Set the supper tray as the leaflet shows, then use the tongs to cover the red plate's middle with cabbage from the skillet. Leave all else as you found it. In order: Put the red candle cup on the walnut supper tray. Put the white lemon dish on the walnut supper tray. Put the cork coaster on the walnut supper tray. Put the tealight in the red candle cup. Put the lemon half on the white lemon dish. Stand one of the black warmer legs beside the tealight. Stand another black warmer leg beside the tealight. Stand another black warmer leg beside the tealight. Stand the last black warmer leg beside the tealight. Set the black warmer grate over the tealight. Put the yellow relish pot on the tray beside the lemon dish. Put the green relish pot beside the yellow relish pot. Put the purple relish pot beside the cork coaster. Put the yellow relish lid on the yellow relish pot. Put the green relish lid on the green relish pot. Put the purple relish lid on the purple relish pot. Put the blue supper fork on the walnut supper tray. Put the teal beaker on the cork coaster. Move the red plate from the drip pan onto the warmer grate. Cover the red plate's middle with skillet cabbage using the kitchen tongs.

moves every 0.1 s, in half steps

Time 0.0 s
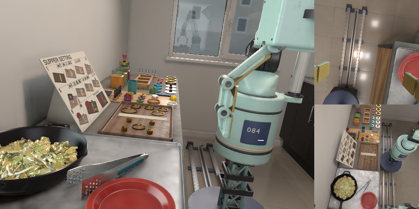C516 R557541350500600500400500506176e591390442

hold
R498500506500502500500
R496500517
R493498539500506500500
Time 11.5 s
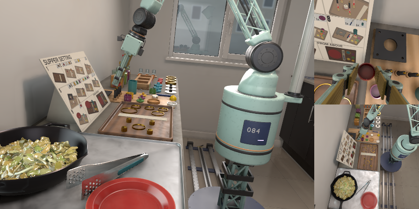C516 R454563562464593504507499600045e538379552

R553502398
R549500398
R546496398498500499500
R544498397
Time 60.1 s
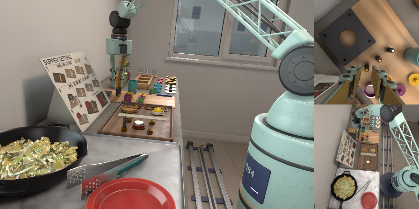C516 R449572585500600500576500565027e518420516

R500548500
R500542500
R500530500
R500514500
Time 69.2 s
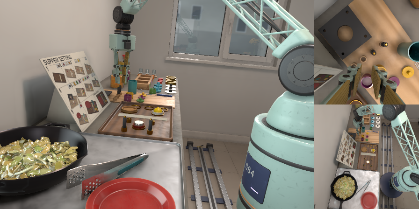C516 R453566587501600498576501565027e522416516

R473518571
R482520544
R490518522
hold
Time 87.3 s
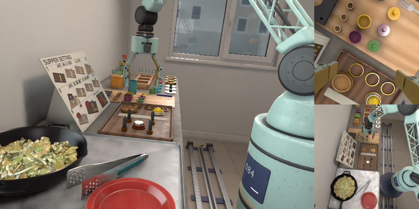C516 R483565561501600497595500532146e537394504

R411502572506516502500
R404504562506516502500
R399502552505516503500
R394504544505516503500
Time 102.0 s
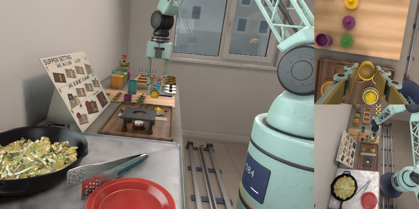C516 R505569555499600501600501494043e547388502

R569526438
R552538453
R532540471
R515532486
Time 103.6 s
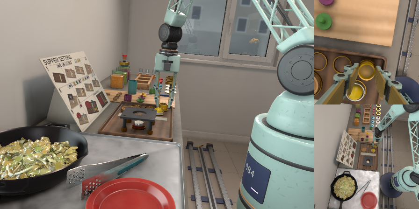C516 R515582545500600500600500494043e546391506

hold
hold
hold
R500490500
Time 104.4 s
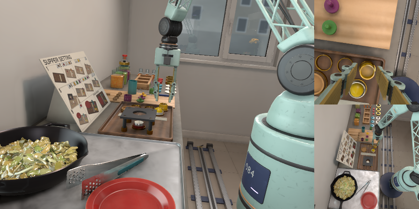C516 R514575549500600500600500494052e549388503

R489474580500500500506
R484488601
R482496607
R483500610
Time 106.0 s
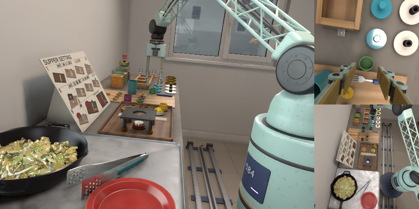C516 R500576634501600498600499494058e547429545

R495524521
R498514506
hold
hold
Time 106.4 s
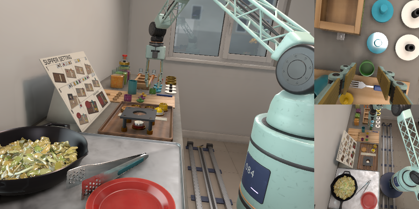C516 R500578635500600499600500494058e546432547

hold
R500508500
R501514498
R501524498
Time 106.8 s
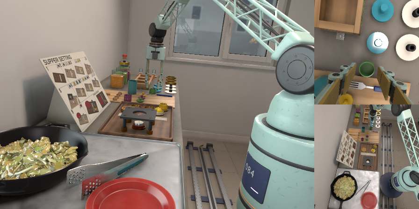C516 R500580635500600500600500494058e546432547

R501528498
R500526500
R500518500
hold
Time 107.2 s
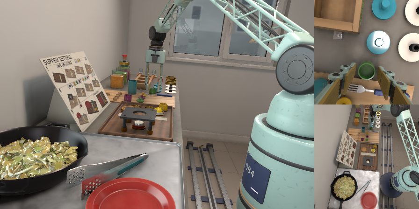C516 R500585635500600500600500494058e546434548

hold
hold
R500500500500500500480
hold
hold
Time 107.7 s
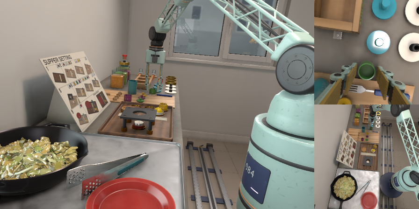C516 R500585635500600500600500494046e546434548

hold
hold
hold
R500494500500500500494
R500484500
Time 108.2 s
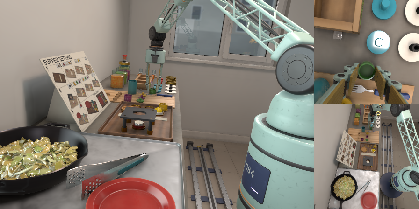C516 R500584635500600500600500494042e546434548

R499466487
R499448470
R498444440
R496456410
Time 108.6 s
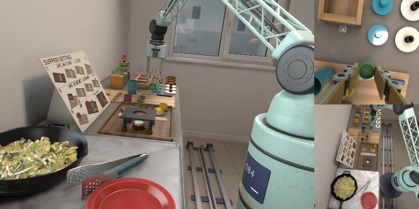C516 R500574626499600501600501494042e547424542

R496474390
R497488384
R497496384
R496500386
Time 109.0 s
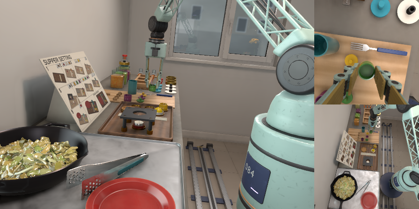C516 R499572602499600502600501494042e546409528

R496498383
R496500383
R496500386
R496500386
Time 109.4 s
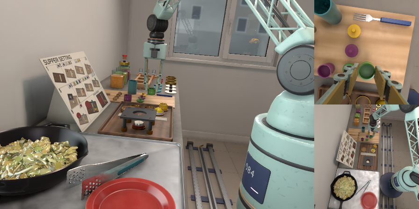C516 R498572577500600502600501494042e545399515

R497502384
R496504383
R496512393
R496522410
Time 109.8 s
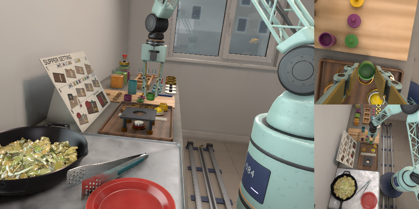C516 R498573553500600502600500494042e542391503

R498528436
R499528466
R499520487
R499512497
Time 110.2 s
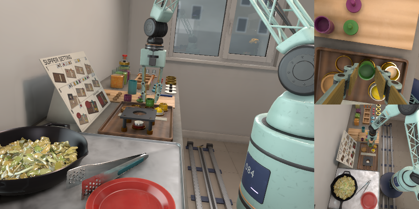C516 R498578547500600500600500494042e539392502

hold
hold
R500508500
R499516497
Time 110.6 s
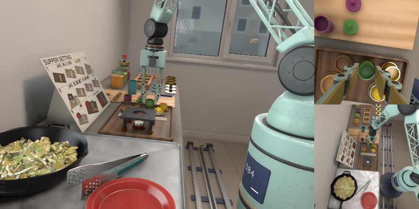C516 R498580546500600500600500494042e538393502

R498520499
R500516500
R500510500
R500504500500500500510
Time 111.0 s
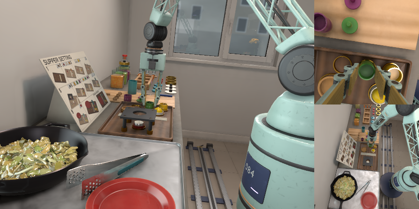C516 R497582546500600500600500494042e537395504

R500500500500500500509
hold
hold
R500498500
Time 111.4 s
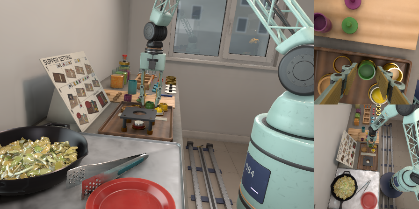C516 R497582546500600500600500494052e537395504

R500490500
R500480500
R495466504
R486458513
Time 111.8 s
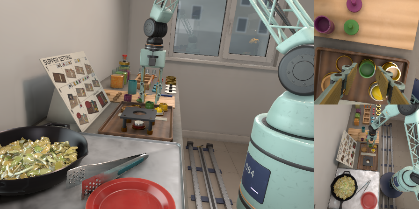C516 R497577547500600500600500494052e538393502

R466460532
R445474552500500500506
R428488565
R423496569
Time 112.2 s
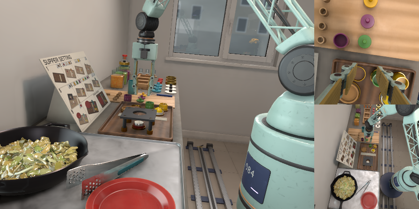C516 R485572558501600499600499494057e536395503

R421502572
R423506569
R434512561
R447516548
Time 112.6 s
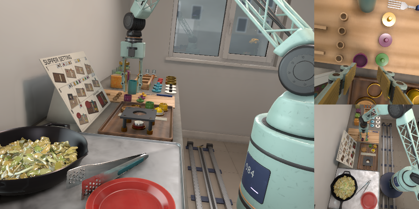C516 R470573571502600498600498494058e528406510

R466518532
R481516516
R494512505
hold
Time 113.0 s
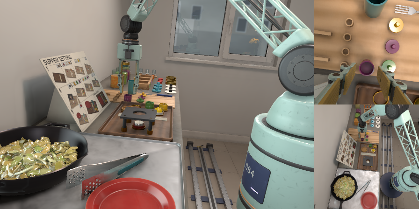C516 R466576574501600499600499494058e525411513

hold
hold
R499506502
R499512502
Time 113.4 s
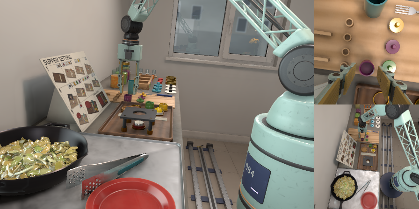C516 R466577575500600500600500494058e525410513

R501522503
R502528501
R500524500
R500516500
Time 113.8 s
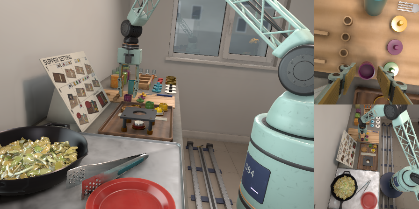C516 R466582575500600500600500494058e524413515

R500508500
R500504500
hold
R500498500500500500480
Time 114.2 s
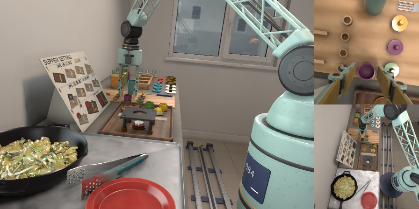C516 R466582575500600500600500494058e523414515

R500500500
hold
hold
hold
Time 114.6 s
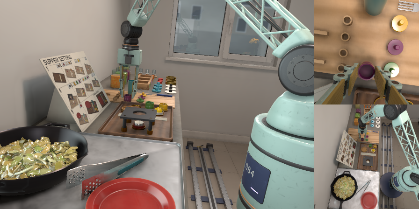C516 R466582575500600500600500494043e523414515

hold
R500498500
R500492500500500500494
R501480498
R506464487
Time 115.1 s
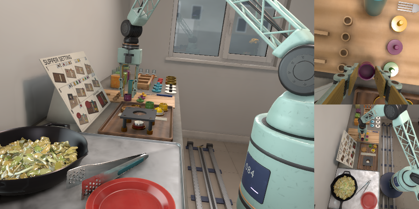C516 R466581575500600500600500494043e524413514

R514452473
R526456448
R537472426
R543490413
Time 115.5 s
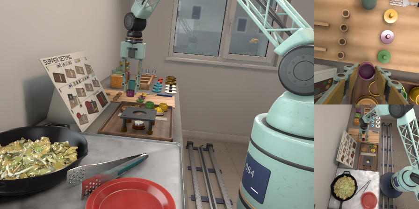C516 R471573565499600501600501494043e529402506

R545502414
R536518430
R526528448
R513530470
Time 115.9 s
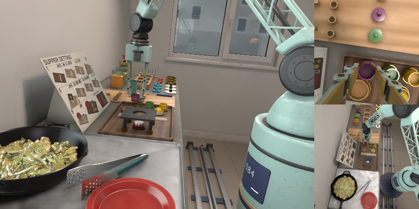C516 R479575549499600501600501494043e531396500

R506524487
hold
hold
hold
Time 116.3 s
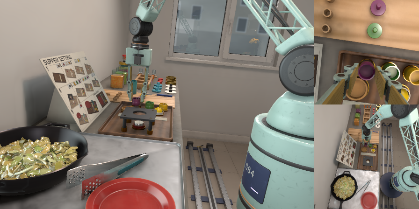C516 R480578548500600500600500494043e530398501

R500502500
hold
R500500500
R500504500
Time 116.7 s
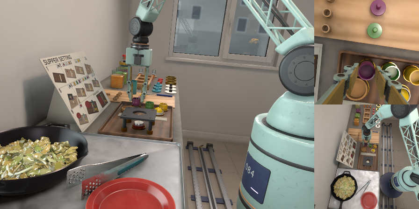C516 R480579548500600500600500494043e530398501

R500510500
R500518500
R502518501
R500514500
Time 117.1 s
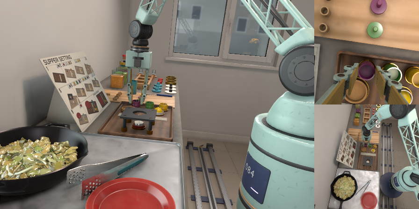C516 R480582548500600500600500494043e528400502

R500506500
R500504500500500500510
R500504500500500500509
hold
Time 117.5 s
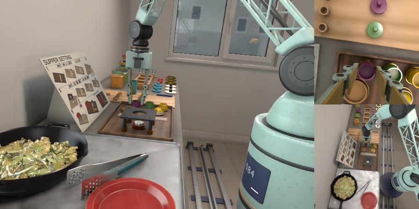C516 R480583548500600500600500494052e528400502

R500502500
hold
hold
R500494500
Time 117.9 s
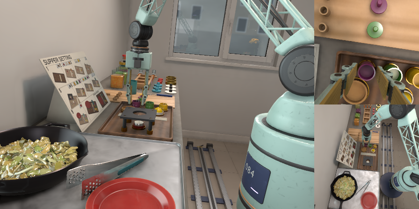C516 R480583548500600500600500494052e528400502

R500482500
R500468507
R502458518
R504460544
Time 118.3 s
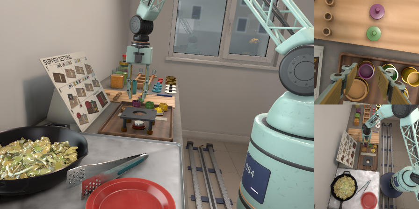C516 R481575550500600500600500494052e531397501

R507468575
R510484602498500499476
R512494613
R511500614
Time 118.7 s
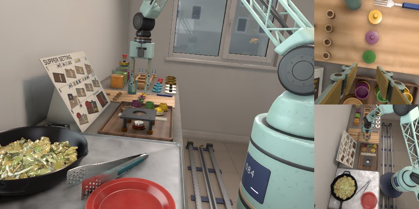C516 R482572572501600498600499494047e535401510

R511500617
R513504616
R513508616
R509516606
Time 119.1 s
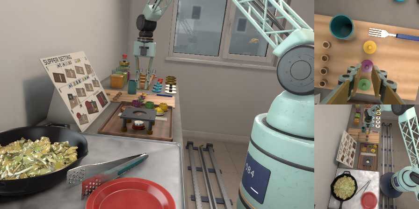C516 R485572596501600497600499494028e537411523

R510524592
R506528565
R502530536
R501522513
